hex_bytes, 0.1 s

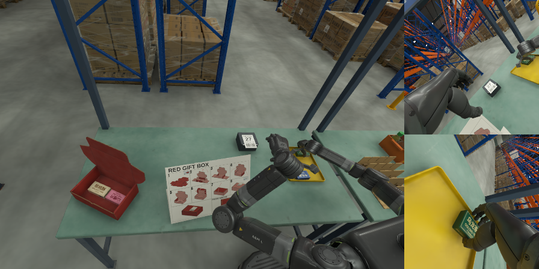R 773 983 861, 42 91 6, -5 -4 100, 61, tips 15 17 124, 18 98 124, 4 88 125, -12 74 121, -27 75 109. L 375 642 559, 2 90 43, -23 42 -88, 65, tips 15 -7 125, 21 -87 126, 4 -87 125, -13 -87 122, -27 -89 109. Base. Camera 1014, 7 71 70, 100 -9 0

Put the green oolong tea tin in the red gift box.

8008008008008008006A58018138008008008008008008008007F18008007EC800800800800800800800513800800800800800800800800800800800800800800800800800800
